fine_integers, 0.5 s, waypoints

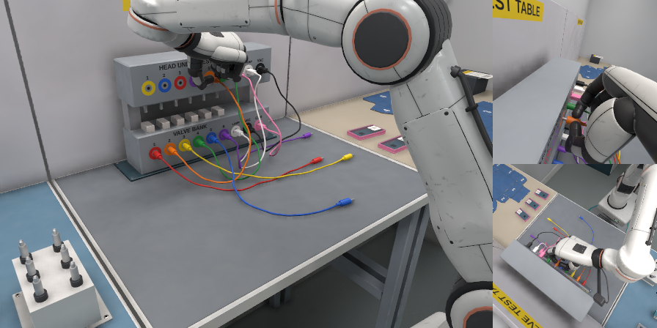R 762 56 1061, 46 -22 -86, 6 -96 27, 0, tips 22 52 155, 26 79 157, 9 64 89, -15 61 80, -31 59 73. Base. Camera -83 460 1312, 77 -45 -45, -50 -87 1
76224,5632,106061,28031,1846,6670,0,2165,5206,15451,2582,7907,15730,949,6377,8929,-1452,6099,8009,-3103,5923,7265,0,0,0

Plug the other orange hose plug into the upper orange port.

76564,5641,105997,28022,1847,6662,0,2647,6709,14707,2915,6368,14754,949,6377,8993,-1461,6158,7944,-3023,5887,7293,2,-1,-1
